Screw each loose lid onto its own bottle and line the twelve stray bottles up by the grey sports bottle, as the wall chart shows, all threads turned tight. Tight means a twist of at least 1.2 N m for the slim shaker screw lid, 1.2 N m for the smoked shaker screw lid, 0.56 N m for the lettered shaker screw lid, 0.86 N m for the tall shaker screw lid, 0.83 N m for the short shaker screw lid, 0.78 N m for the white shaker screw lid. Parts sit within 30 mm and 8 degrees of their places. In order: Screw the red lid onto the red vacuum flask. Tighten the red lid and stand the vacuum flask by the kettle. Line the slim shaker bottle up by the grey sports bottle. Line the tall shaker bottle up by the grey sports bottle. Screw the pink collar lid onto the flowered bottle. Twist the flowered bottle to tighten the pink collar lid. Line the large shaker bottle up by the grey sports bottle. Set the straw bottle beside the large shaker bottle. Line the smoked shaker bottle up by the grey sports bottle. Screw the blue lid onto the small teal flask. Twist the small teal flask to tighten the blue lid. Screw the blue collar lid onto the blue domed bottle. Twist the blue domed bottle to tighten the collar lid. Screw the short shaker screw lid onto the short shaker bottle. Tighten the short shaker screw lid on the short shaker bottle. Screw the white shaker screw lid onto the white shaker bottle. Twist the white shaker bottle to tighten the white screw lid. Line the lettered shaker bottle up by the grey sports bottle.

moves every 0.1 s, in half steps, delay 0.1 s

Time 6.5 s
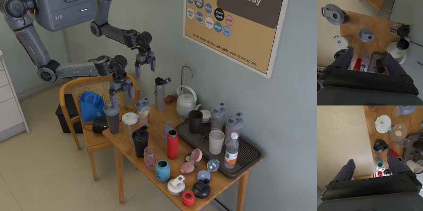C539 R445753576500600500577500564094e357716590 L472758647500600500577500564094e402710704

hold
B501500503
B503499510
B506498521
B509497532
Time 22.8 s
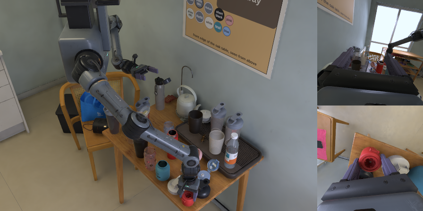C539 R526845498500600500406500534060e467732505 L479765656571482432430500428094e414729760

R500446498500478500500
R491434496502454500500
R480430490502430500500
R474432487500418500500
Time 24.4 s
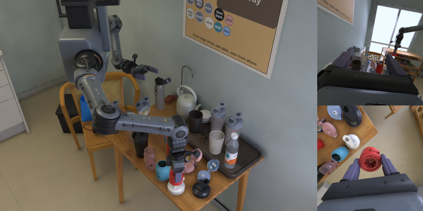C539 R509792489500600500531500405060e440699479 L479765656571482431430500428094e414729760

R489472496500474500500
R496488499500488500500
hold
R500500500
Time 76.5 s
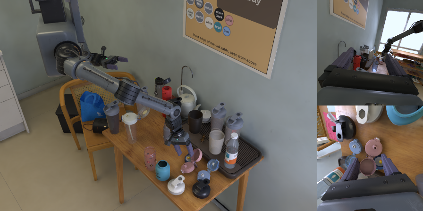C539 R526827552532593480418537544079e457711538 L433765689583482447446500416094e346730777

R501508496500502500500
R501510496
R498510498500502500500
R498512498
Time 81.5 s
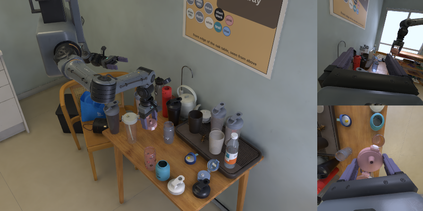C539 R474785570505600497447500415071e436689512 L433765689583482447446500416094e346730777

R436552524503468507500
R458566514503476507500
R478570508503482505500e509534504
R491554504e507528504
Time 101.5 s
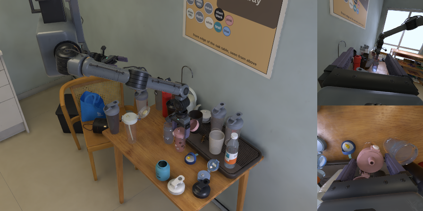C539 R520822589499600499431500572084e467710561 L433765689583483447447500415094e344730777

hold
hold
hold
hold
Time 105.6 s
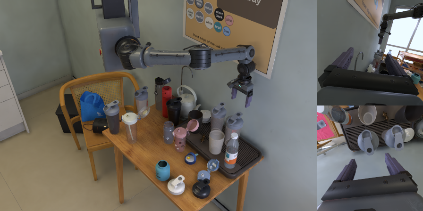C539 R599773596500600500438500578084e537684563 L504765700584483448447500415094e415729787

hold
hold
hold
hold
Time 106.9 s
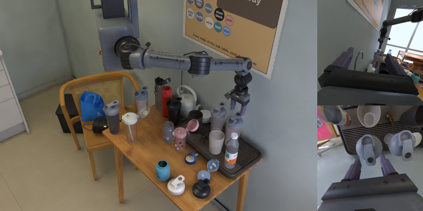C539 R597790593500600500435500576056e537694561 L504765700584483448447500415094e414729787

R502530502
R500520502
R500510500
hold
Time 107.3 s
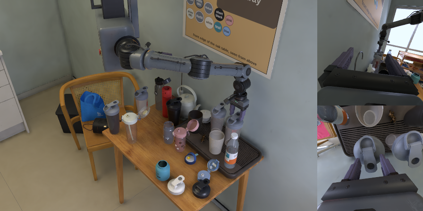C539 R597796593500600500435500576056e538696562 L504765700584483448447500415094e414729787

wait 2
R500500500500500500460
R500500500500500500460
R500500500500500500460
hold
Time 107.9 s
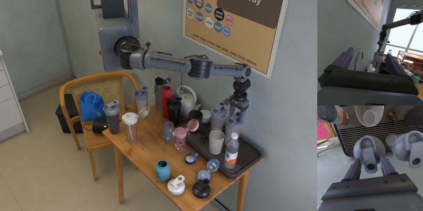C539 R597796593500600500435500576056e538696562 L504765700584483448447500415094e414729787

hold
R500500500500500500460
hold
hold
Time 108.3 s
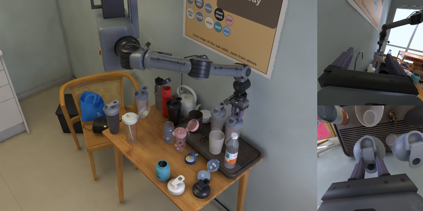C539 R597796593500600500435500576034e538696562 L504765700584483448447500415094e414729787

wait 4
R500490500
R500476500
R502456500e497472495
R500440500e495462493
R500422500e492456488
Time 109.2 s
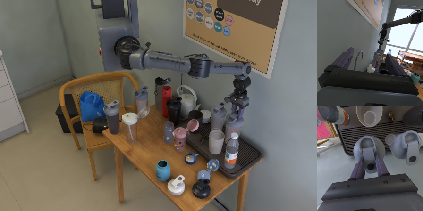C539 R597790593501600500435500576034e537691560 L504765700584483448447500415094e414730787

R500406500e492454490
R500396502e491442496
R495396503e487430502
R490396508500502502500e485428505
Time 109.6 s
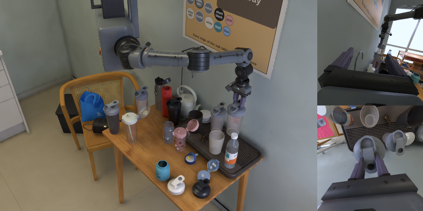C539 R597772593501600500435500576034e535682558 L504765700584483448447500415094e414729787

R483396515e480428506
R474402525500504500500e476426507
R463410533500506500500e472428507
R448426547500510500500e474438505
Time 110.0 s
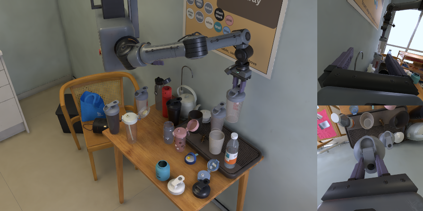C539 R592746598501600500437500577034e529662559 L504765700584483448447500415094e414730787

R435446558500512502500e474446505
R428474565500516502500e481464502
R423494568500518500500e490486498
R423512570500516500500
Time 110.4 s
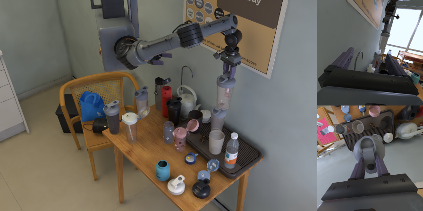C539 R580737609500600500444500583034e525654560 L504765700584483448447500415094e414729787

R425524569502516502500
R432530562502514502500e510508512
R445528552502510500500
R462518537500506500500
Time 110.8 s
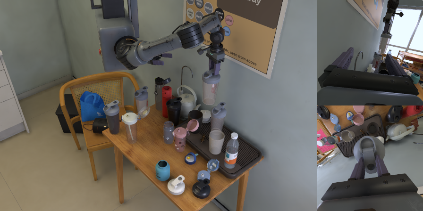C539 R563741623500600500454500589034e526655561 L504765700584483448447500415094e414730787

R477510522
R490506510
hold
hold
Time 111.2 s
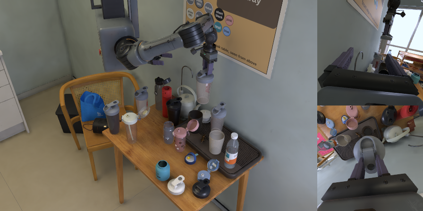C539 R557745629500600500457500590034e528657563 L504765700584483448447500415094e414730787

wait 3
R500498498
hold
hold
R500500500
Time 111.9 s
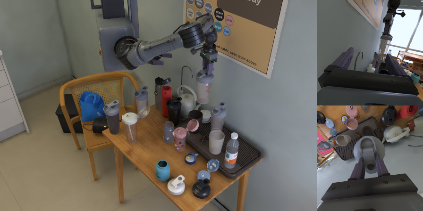C539 R557744629500600500457500590034e528656563 L504765700584483448447500415094e414730787

hold
B499500500
B495499504
B487498511
B478496519
B469495527
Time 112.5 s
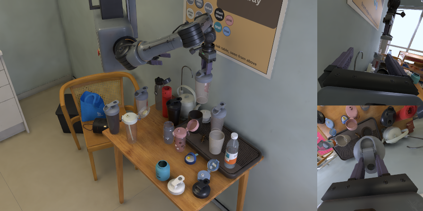C539 R553744631500600500454500589034e525657564 L498765700585483451450500413094e405730784

B461493534
B453491540
B447490546
B443489550
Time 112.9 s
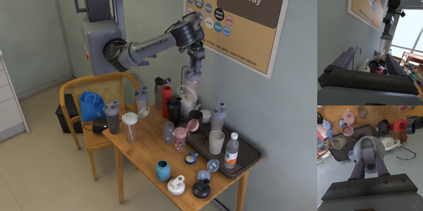C539 R536744636500600500443500582034e516657567 L472765699591483461461500408094e370729771

B439487554
B436486556
B434486558
B434487558
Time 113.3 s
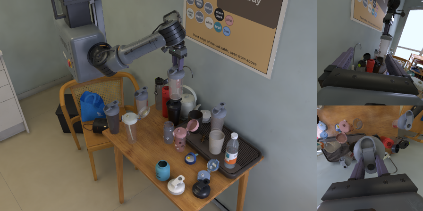C539 R510745641500600500430500571034e503657570 L437765692596483477477500403094e324729745

B435487557
B437487555
B440488552
B445489548
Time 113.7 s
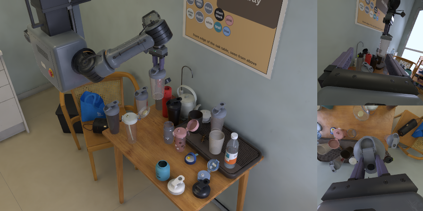C539 R484745641500600500419500559034e490656570 L404765679598483494494500400094e284729713

B451490543
B458492537
B465494531
B473495524
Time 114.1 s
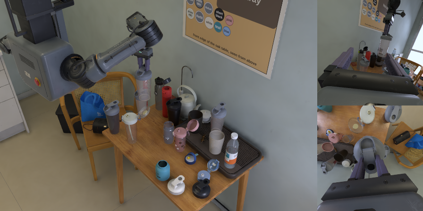C539 R468745639500600500413500549034e483656569 L384765667598483505505500400094e264729691

B482497516
B492499508
hold
hold
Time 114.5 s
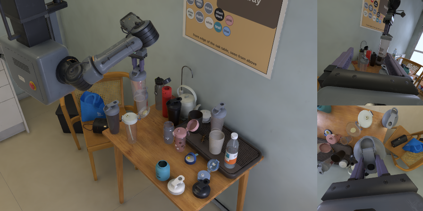C539 R462745638500600500411500546034e479657568 L377765663598483509509500400094e253730679

hold
hold
hold
hold
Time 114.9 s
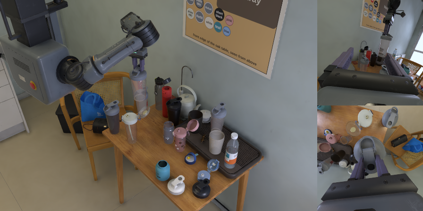C539 R463745639500600500411500546034e479657569 L378765663598483509509500400094e254730679

R500510500
R500524500
R502544500
R502564500
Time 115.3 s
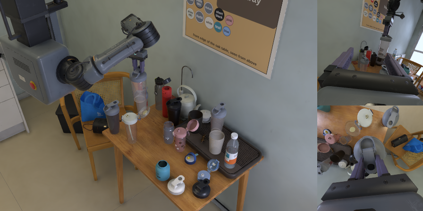C539 R463750639500600500411500546034e480659570 L377765663598483509509500400094e253730679

R502582502
R502594502e512544523
R502598502e509546526
R502596502e510548522
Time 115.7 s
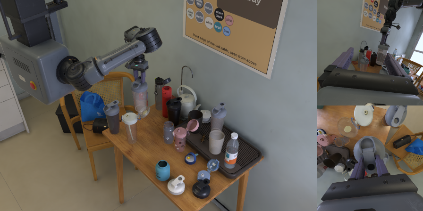C539 R463770639500600500411500546034e482669575 L377765663598483509509500400094e253730679

R502586502e508554522
R502572500e513560509
R502550500
R500528500500502500500
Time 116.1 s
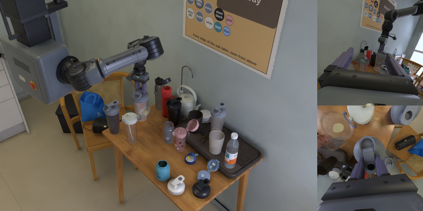C539 R463786639500600500411500546034e484681578 L377765663598483509509500400094e253730679

R502510500
R500502500
hold
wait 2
R500508500
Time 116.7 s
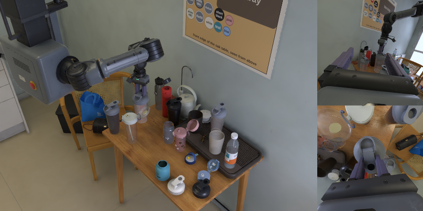C539 R464788639500600500412500547034e484682579 L377765663598483509509500400094e253730679

R502520500
R502536500
R502548500500498500500
R500552500
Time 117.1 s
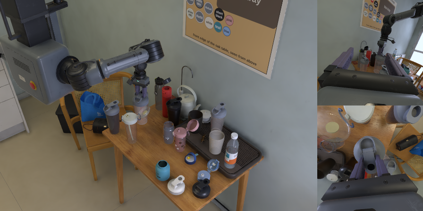C539 R464794639500600500411500546034e484687581 L377765663598483509509500400094e253730679

R500546500
R502534498
R500524500
R500518500e502520498
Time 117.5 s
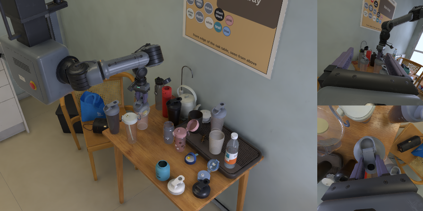C539 R464803639500600500411500546034e484692582 L377765663598483509509500400094e253730679

R500512500e503524495
Re503514495
hold
R500502500
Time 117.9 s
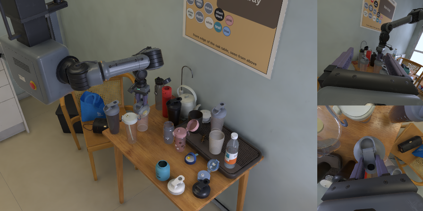C539 R464805639500600500411500546034e484695581 L378765663598483509509500400094e253730679

hold
R500502500500500500522
hold
hold
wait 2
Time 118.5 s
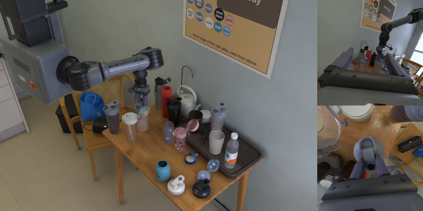C539 R464805639500600500411500546042e484695582 L378765663598483509509500400094e253730679

hold
hold
hold
R500488500
R500474500
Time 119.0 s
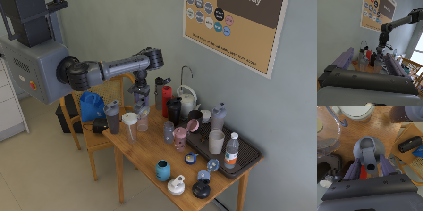C539 R464805639500600500411500546056e485695581 L377765663598483509509500400094e253730679

R502458500
R500448500
R495452493500490500500e503468486
R491462486500476500500e503466484
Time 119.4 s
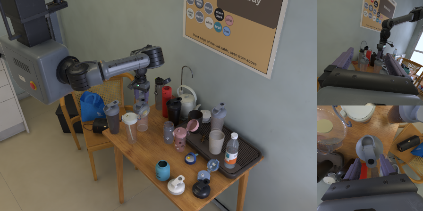C539 R464797639500600500411500546056e485691579 L377765663598483509509500400094e253730679

R490472480500450500500e504470482
R490480478500426500500e500474488
R490484478498412500500e500474490
R490484480500406502500e498472489
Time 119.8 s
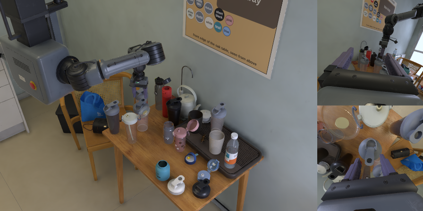C539 R462790635500600500401500511056e486684576 L378765663598483509509500400094e253729679

R489486482500406502500e498472489
R489486482500406500500e498474491
R489486484500404500500e500480490
R491486484500404500500e503496486
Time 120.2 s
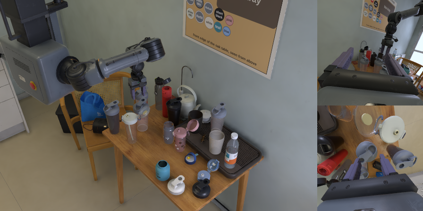C539 R459787631500600500424500435056e485677573 L377765663598483509509500400094e253729679

R493488482500404500500e503496484
R491488482500406500500
R493488484500406500500e503496486
R491490486500404500500e505502485
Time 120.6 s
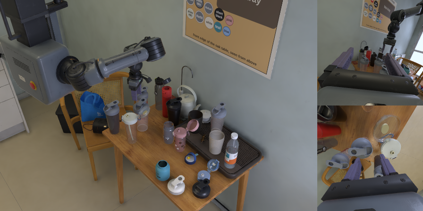C539 R458784627500600500477500403056e486676571 L377765663598483509509500400094e253730679

R491490484500404500500
R491490484500404500500
R493492484500406500500
R491492484500406500500e503500486
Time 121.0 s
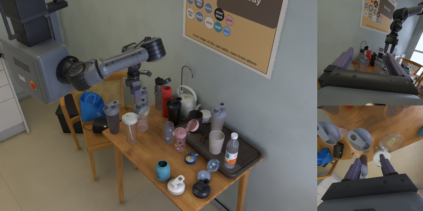C539 R456782623500600500556500417056e486674567 L377765663598483509509500400094e253730679

R491492482500404500500e503502484
R491494482500404500500e500494488
R491494482500404500500e500488488
R489496482500404500500e505506485
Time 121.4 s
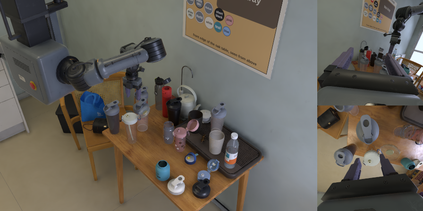C539 R454780620500600500595500467056e487674565 L377765663598483509509500400094e253730679

R489500482500406500500e505510487
R490502480500406500500e502504488
R490504480500404500500e502504488
R490508480500404500500e507518485
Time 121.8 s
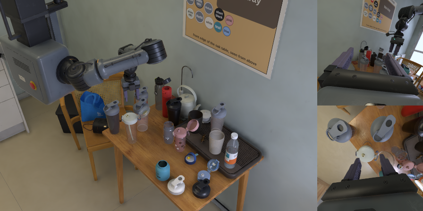C539 R452780615500600500588500547056e488675561 L377765663598483509509500400094e253730679

R490514480500404500500
R491518484500408500500
R493520486500416500500e505520495
R494520489500428500500e505530495
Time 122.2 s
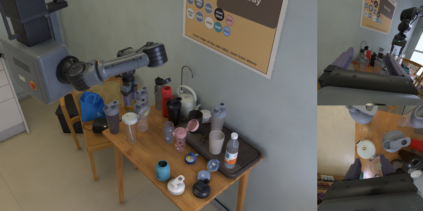C539 R450783611500600500536500593056e489679559 L378765663598483509509500400094e253729679

R496516491500448500500
R497512495500468500500
R498506498500486500500
hold
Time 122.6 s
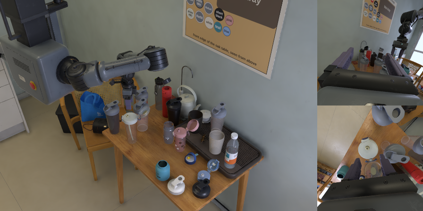C539 R449786609500600500502500600056e489682559 L377765663598483509509500400094e253730679

hold
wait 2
R500502500500500500538
R500506500
R500508498
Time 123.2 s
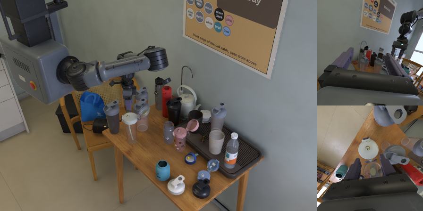C539 R449787609500600500502500600057e490683559 L377765663598483509509500400094e253730679

R500508498
R500510500500498500500
R498510500
R498508498
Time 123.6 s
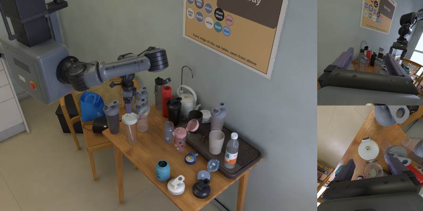C539 R449789609500600500501500600094e490684559 L377765663598483509509500400094e253730679

R498510498
R500512498500498500500
R500512498
R498522498500498500500
